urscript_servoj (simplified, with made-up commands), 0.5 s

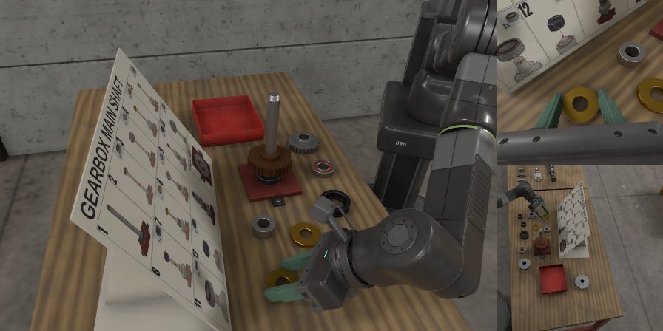R joints 5 73 41 -47 76 -69, 755 -258 17, -11 -70 -71, -99 16 0, 52. Torso joints 380. Base. Camera 1137 -200 537, -75 -23 -61, -31 95 2
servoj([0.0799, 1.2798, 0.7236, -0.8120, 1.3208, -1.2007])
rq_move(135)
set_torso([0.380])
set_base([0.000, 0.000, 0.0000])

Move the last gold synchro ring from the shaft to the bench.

servoj([0.0799, 1.2817, 0.7252, -0.8130, 1.3174, -1.1974])
rq_move(95)
